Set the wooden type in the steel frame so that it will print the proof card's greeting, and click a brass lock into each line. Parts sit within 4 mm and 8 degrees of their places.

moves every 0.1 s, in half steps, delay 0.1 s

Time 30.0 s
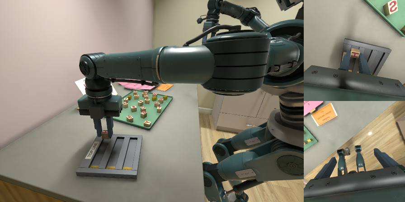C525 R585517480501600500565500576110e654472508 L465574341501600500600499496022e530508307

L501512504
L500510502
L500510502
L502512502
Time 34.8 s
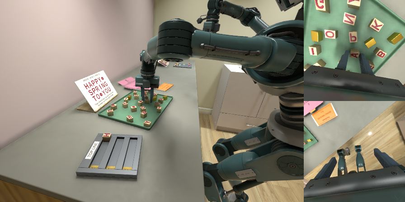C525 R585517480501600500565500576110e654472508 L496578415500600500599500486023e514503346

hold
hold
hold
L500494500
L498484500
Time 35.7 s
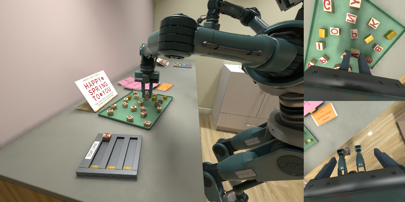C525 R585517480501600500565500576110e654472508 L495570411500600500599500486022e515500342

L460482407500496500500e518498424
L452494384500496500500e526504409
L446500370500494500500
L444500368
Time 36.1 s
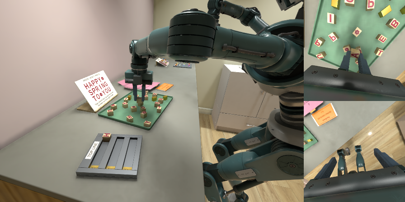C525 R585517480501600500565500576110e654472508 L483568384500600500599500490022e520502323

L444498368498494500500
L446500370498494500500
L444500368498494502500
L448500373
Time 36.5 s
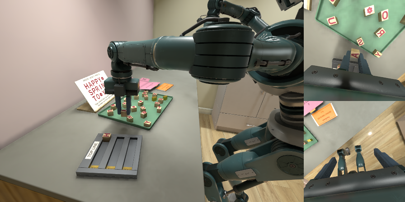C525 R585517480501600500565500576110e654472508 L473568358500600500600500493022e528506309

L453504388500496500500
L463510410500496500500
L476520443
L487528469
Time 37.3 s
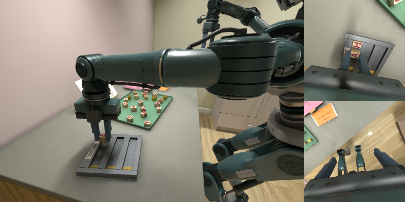C525 R585517480501600500565500576110e654472508 L465574337500600500600500496022e531509305

hold
hold
L502502502500498500500
L501506504
L501508504
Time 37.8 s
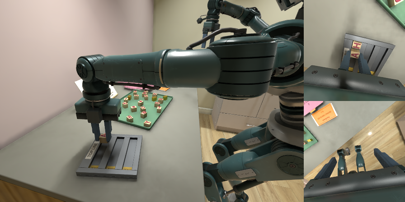C525 R585517480501600500565500576110e654472508 L465575337500600500600500497022e531509305

L502510502
L502512502
L500512502
L500510502
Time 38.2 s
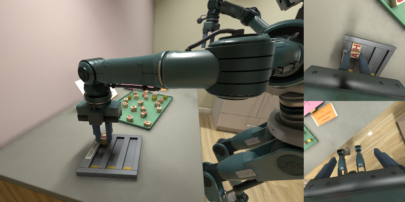C525 R585517480501600500565500576110e654472508 L465577338500600500600500497022e531509305

L501508504
L501504504502500500510
hold
L500500502500500498500
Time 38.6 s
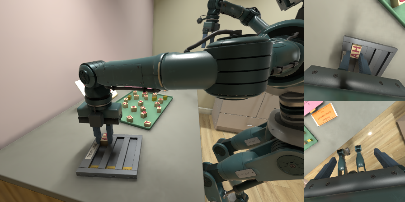C525 R585517480501600500565500576110e654472508 L465578338500600501600500497033e531509305

hold
hold
hold
L500494498
L500484500
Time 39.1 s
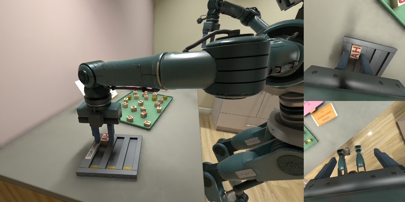C525 R585517480501600500565500576110e654472508 L465578338501600500600499497032e530509306

L498466510500494502500
L497450526500488500500
L495450560500472500500e481478529
L491460596500456500500e464470552
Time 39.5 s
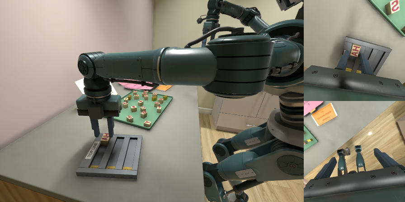C525 R585517480501600500565500576110e654472508 L465570342501600501600499504032e528507308

L488476626500442500500
L487494642500432500500
L487504650500430500500
L486512646500432500500
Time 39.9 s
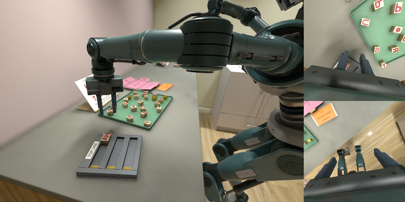C525 R585517480501600500565500576110e654472508 L461566371500600500588500547032e518502328

L489522630500438500500
L492530602500450500500
L495526564502468500500
L496518532502484500500
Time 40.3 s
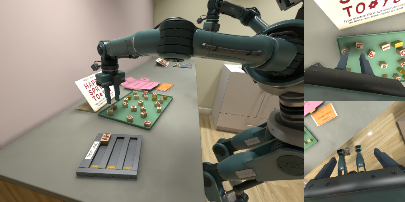C525 R585517480501600500565500576110e654472508 L459570396501600499561500579032e514504349

L498508510
hold
hold
hold
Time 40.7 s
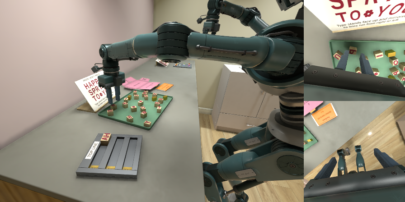C525 R585517480501600500565500576110e654472508 L458572399501600500558499582032e513504350

L497504493500498502500
L498508487
L500514490500498502500
L499520496
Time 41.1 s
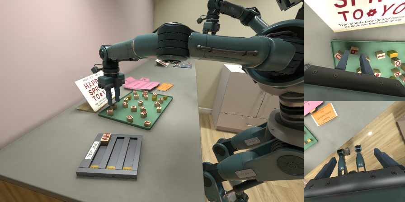C525 R585517480501600500565500576110e654472508 L458574397499600500557500582032e513505349

L500522500
L500518500
L500512500
L500508500
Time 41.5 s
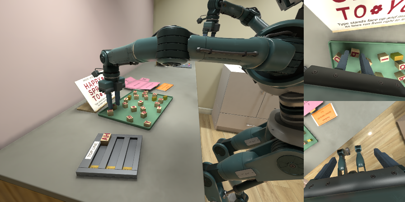C525 R585517480501600500565500576110e654472508 L458577397499600500557501582032e513507349

hold
hold
L500500500500500500479
hold
hold
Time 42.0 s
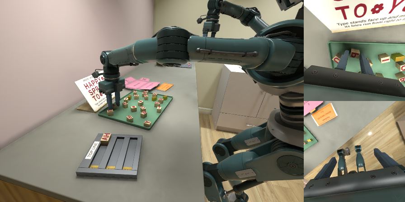C525 R585517480501600500565500576110e654472508 L458578397499600500557501582027e513507349

hold
hold
hold
L500494500
L500486500
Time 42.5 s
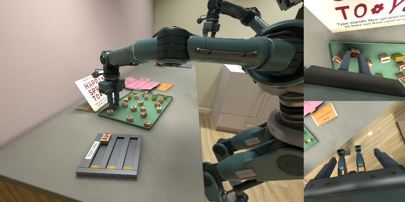C525 R585517480501600500565500576110e654472508 L458578397499600500557501582022e513507349

L501468496500502500500e501478496
L500456488500506500500
L502456464500516500500
L505468436500526498500
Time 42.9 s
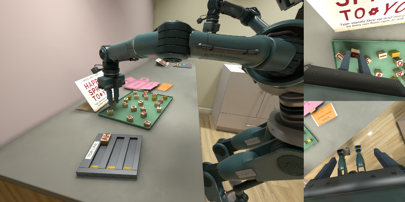C525 R585517480501600500565500576110e654472508 L459569393499600500562501579022e514502345

L507482406500540498500
L509494382498552500500
L511500370498558500500
L512498368500560500500
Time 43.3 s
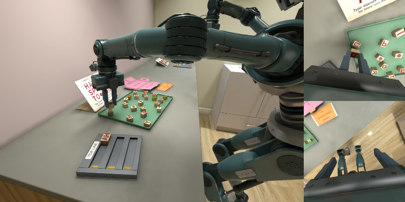C525 R585517480501600500565500576110e654472508 L461567373500600500582500557022e519503324

L510498366500560500500
L509500370498558500500
L509504384498552500500
L509508406498544500500
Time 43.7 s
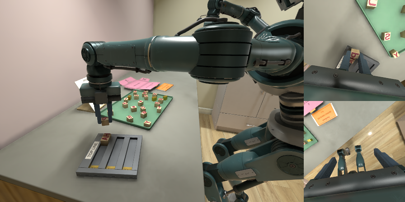C525 R585517480501600500565500576110e654472508 L463568345499600501599500516022e529507307

L505520438498530500500
L502530468500516500500
L500526488
L501516496
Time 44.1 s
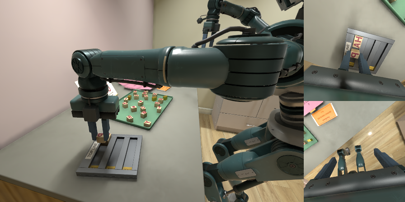C525 R585517480501600500565500576110e654472508 L465573333500600501600500496022e533509303

L500508500
hold
hold
hold
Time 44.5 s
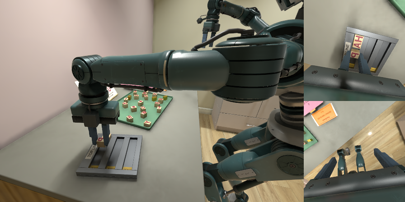C525 R585517480501600500565500576110e654472508 L465574332500600501600500496022e533509303

L500502502
L501506506500500498500
L503508507
L501510504
L500510502
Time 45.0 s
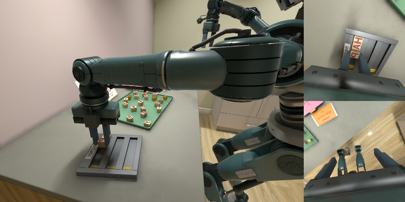C525 R585517480501600500565500576110e654472508 L465575333500600501600500496022e532509304

L500510502
L502510502
L501508504
L499506504500500500510
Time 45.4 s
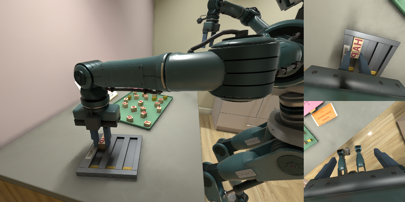C525 R585517480501600500565500576110e654472508 L465577334500600501600500496022e532509304

hold
hold
hold
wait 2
L500494500
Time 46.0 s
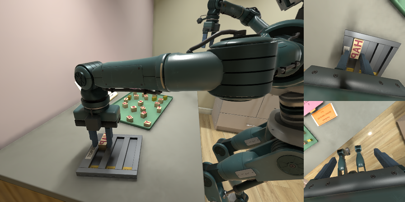C525 R585517480501600500565500576110e654472508 L465578334500600501600500496032e531509304

L500484500
L501466506500494500500
L503450519500484500500
L505452541500464500500
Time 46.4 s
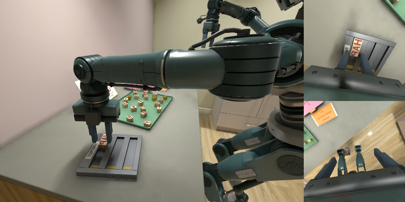C525 R585517480501600500565500576110e654472508 L465571336500600501600500502032e532509304

L505462562500442500500
L508478581500426500500e480478531
L510492593500416500500e473480538
L509498597500410500500e469482547
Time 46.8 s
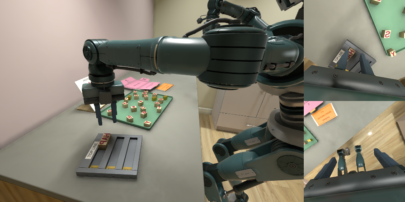C525 R585517480501600500565500576110e654472508 L467565356500600500581500559032e527505310

L509504597500410498500
L509500599502410500500
L509500597502410500500
L509500597502410500500
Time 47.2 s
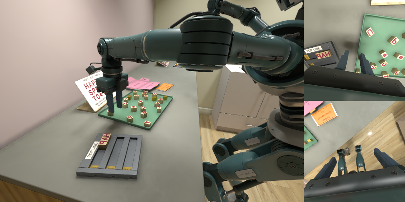C525 R585517480501600500565500576110e654472508 L468565374500600501534499594032e521502322

L509502595500410500500
L511504597500408500500e479484571
L510510593500412500500e483486574
L508520581500424500500
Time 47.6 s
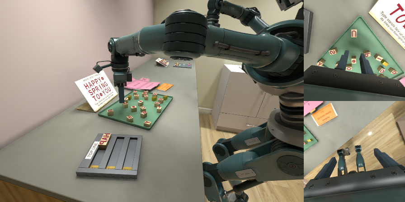C525 R585517480501600500565500576110e654472508 L470567398500600500461500592032e516499338

L507530564502440500500
L505526541502460500500
L502516521500480500500
L501508506
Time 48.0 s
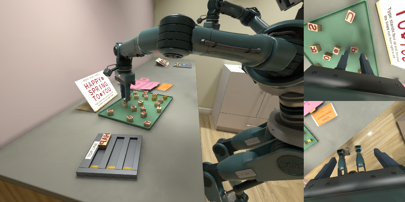C525 R585517480501600500565500576110e654472508 L471572405500600500439500579032e514501347

hold
L498500500502500500500
hold
L500500498
